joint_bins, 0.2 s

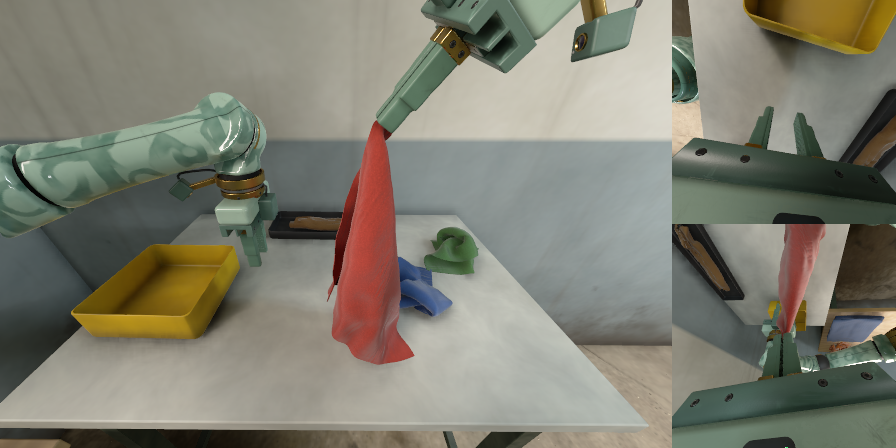R joints 140 35 -75 94 154 -99 8, 477 -56 1217, 21 57 -79, -97 0 -26, 2. L joints 120 31 -87 91 146 -124 15, 550 143 981, 0 0 -100, 100 0 0, 30. Torso joints 188. Base. Head 0 32. Camera 227 0 1242, 85 0 -52, 0 -100 0

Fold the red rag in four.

128 128 128 128 128 128 128 3 128 128 128 128 128 128 128 69 128 128 128 128 128 128
